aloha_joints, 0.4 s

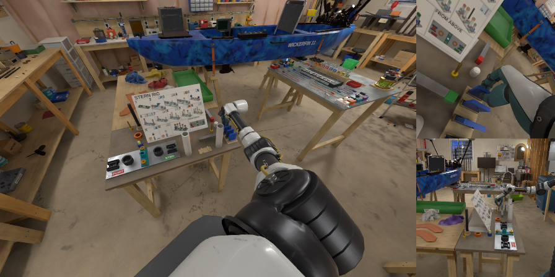R joints 29 42 56 36 -55 -1, 512 -616 926, 0 0 -100, 94 -35 0, 3, tips 15 37 124, 24 55 125, 7 55 125, -9 40 60, -21 40 55. Torso joints 444. Base. Head -41 47. Camera 52 -59 1546, 51 -45 -73, -66 -75 0
[0.506, 0.733, 0.986, 0.636, -0.968, -0.026, 0.03, 0.015, 0.037, 0.124, 0.024, 0.055, 0.125, 0.007, 0.055, 0.125, -0.009, 0.040, 0.060, -0.021, 0.040, 0.055, 0.444, 0.000, 0.000, 0.000, -0.720, 0.817]

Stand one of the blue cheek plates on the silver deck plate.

[0.502, 0.757, 1.070, 0.631, -1.031, 0.010, 0.00, 0.017, 0.054, 0.118, 0.022, 0.046, 0.122, 0.006, 0.047, 0.121, -0.009, 0.041, 0.058, -0.021, 0.041, 0.052, 0.444, 0.000, 0.000, 0.000, -0.717, 0.818]
